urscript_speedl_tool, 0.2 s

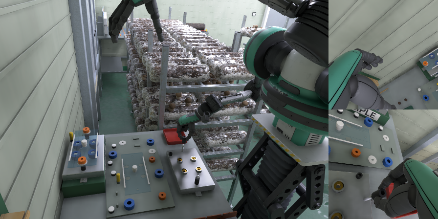R 130 606 835, -1 100 -1, -96 0 30, 5, tips 15 32 124, 16 59 125, 6 45 63, -10 42 56, -22 42 51. L -58 113 577, 0 100 0, 98 0 22, 96, tips 15 12 123, 21 -106 124, 4 -106 125, -13 -107 122, -28 -104 102. Base. Camera 720, 3 48 87, 100 -6 0

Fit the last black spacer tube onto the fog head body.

speedl(in_tool([0.000, 0.000, 0.022, 0.00, 0.00, 0.00]), a=5) # right
rq_move(255) # right
set_thumb([0.000, 0.000, 0.000]) # right
set_index([0.000, 0.000, 0.000]) # right
set_middle([0.000, 0.000, 0.000]) # right
set_ring([0.000, 0.000, 0.000]) # right
set_little([0.000, 0.000, 0.000]) # right
speedl(in_tool([0.000, 0.000, 0.000, 0.00, 0.00, 0.00]), a=5) # left
rq_move(0) # left
set_thumb([0.000, 0.000, 0.000]) # left
set_index([0.000, 0.000, 0.000]) # left
set_middle([0.000, 0.000, 0.000]) # left
set_ring([0.000, 0.000, 0.000]) # left
set_little([0.000, 0.000, 0.000]) # left
set_base([0.000, 0.000, 0.00])
